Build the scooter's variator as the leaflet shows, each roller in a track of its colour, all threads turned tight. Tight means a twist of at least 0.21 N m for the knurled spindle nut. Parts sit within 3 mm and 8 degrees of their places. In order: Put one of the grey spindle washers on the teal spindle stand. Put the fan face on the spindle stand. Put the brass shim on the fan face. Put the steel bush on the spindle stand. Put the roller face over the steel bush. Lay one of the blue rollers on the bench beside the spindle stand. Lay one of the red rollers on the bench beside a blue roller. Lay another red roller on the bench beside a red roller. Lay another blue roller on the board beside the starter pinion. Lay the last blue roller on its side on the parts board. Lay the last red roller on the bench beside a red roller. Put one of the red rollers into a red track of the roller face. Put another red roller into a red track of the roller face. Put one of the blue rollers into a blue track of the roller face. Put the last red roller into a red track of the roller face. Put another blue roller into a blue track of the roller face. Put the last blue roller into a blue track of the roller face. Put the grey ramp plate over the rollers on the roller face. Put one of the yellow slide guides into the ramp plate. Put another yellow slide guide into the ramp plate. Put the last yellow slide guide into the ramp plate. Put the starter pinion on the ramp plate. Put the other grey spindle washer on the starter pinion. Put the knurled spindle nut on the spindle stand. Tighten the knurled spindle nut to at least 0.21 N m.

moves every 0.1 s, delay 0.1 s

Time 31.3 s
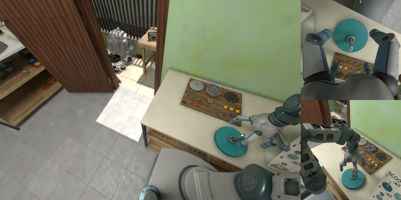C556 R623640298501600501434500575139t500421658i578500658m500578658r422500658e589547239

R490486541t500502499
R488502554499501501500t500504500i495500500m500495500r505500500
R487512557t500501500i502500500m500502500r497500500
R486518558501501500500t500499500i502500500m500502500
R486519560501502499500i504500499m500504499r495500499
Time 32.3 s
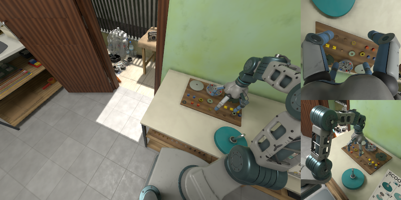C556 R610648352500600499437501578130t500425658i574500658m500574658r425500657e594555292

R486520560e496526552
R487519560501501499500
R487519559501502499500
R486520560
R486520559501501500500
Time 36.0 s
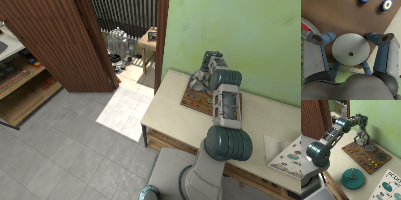C556 R596679410500600500441500581114t500433658i567500657m500566657r434500657e583596341

Rt500504500i495500500m500495500r505500500
Rt500505500i495500500m500495500r505500500
Rt500500499i499500500m500495500r500500501
Rt500504500i493500500m500493500r507500500
Rt500511500i482500499m500482499r518500499
Rt500518499i471500497m500472497r529500496
Rt500519498i470500496m500470496r530500495
hold
Rr529500496
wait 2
R500494500
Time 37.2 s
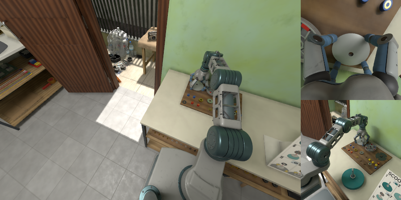C556 R596679409500600500441500581106t500437657i563500657m500562657r438500657e583596341

R500485500
R500471500500500500500
R500461497
R503460486
R507464472e511465473
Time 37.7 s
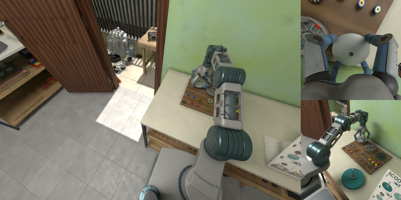C556 R597664405500600500441500581106t500437657i563500657m500562657r438500657e584587337

R511472457e516460460
R513480447e516458454
R513486442e514460451
R513488440
R514489439
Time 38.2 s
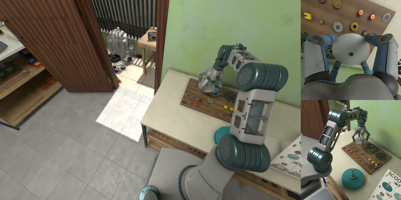C556 R604655377501600501441500581106t500437657i563500657m500562657r438500657e591566313

R515489439
R515489439
R514489439
R514489438
R514490438
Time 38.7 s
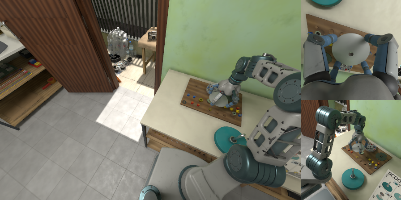C556 R611649345501600501441500581106t500437657i563500657m500562657r438500657e595553285

R515490439
R515489440
R515489440
R514490440
R513490444
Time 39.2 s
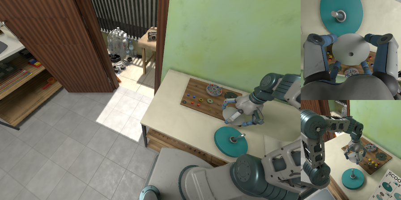C556 R618645316500600501441500581106t500437657i563500657m500562657r438500657e593548256

R512491451
R510494460
R507498469
R504502483
R502506494
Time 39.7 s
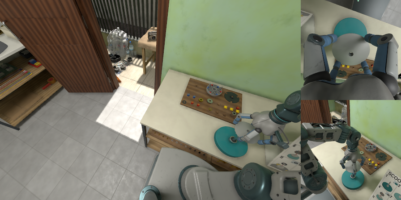C556 R623643297500600501441500581106t500437657i563500657m500562657r438500657e590547240

hold
R500501500
hold
hold
hold
hold
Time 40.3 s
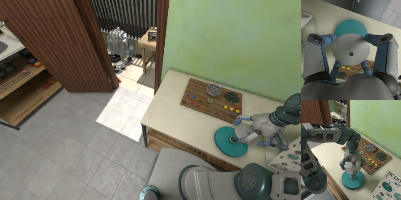C556 R623644297500600500441500581106t500437657i563500657m500562657r438500657e590547241

hold
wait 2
R500504500
R500508500
R500512501
R500515500
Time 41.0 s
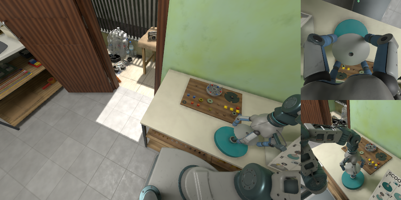C556 R623647297500600500441500581106t500437657i563500657m500562657r438500657e591547243

R500519500
R500523500
R500526500
R500528500e514503515
R500528500e515505514
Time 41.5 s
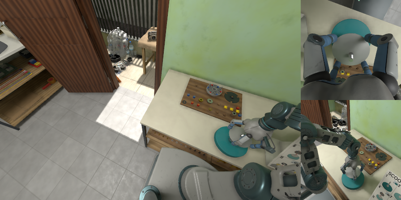C556 R623660297500600500441500581106t500437657i563500657m500562657r438500657e596548250

R500525499e512506514
R499518500e508505510
R499511499e505504505
R500504499
hold
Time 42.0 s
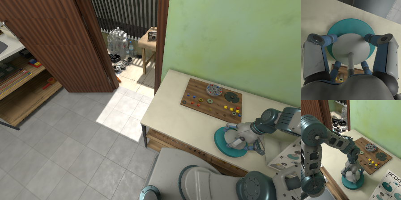C556 R623669297500600500441500581106t500437657i563500657m500562657r438500657e600550255

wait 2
Rt500515500i480500500m500477498r524500498
Rt500505502i498500503m500488502r502500503
Rt500486503i531500499m500510504r469500499
Rt500474501i549500488m500526501r447500487
Rt500476499i547500485r450500483
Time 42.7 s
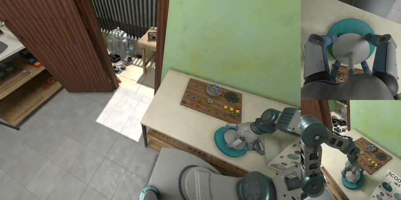C556 R623669297500600500441500581119t500429660i578500660m500567661r423500660e600550255

Ri534500481
Rt500493498i518500487m500511497r484500488
Ri510500492r490500492
Rt500497499
R500496500t500511500m500489500
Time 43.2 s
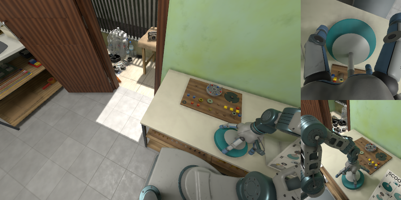C556 R623669297500600500441500581160t500407658i624500638m500593658r377500639e600550255

R500488500m500488500
R497483511500499500500t500511499m500489499
R492483529500495500500t500510499m500490499
R488489548500491500500t500511500m500489500
R484497559500489500500t500512500m500488500
